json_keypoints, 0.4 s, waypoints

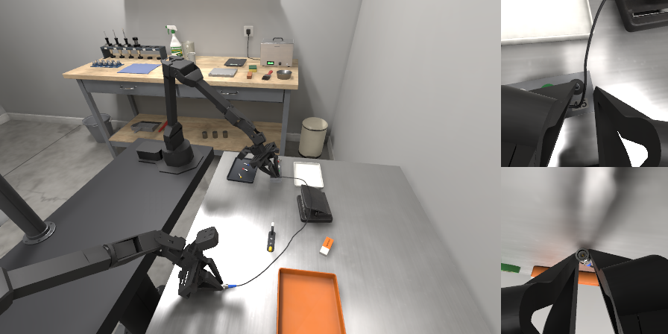R 433 -42 867, 71 -1 -70, -28 92 -29, 13. L 511 403 886, 53 -16 -83, -29 -96 0, 20. Camera 576 -293 1478, -18 76 -63, 98 22 -1
{"right": {"points": [346.9, -41.5, 951.2, 437.1, -57.1, 872.0, 428.2, -27.3, 862.6]}, "left": {"points": [447.6, 422.0, 985.6, 505.5, 384.0, 885.6, 516.9, 422.4, 885.7]}}

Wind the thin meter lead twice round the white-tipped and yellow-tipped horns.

{"right": {"points": [347.0, -41.4, 951.1, 435.9, -52.5, 870.5, 429.7, -31.8, 864.0]}, "left": {"points": [449.2, 421.9, 984.4, 508.9, 383.6, 885.5, 520.2, 422.0, 885.6]}}
